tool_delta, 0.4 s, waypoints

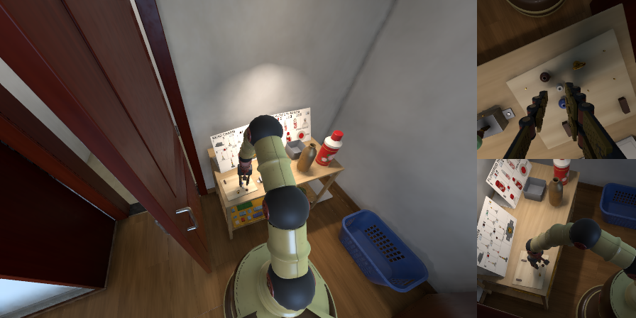R 41 934 631, 0 100 0, -100 0 0, 29. Camera 1001, 0 74 68, 100 0 0

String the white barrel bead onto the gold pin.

R505508506500500488500
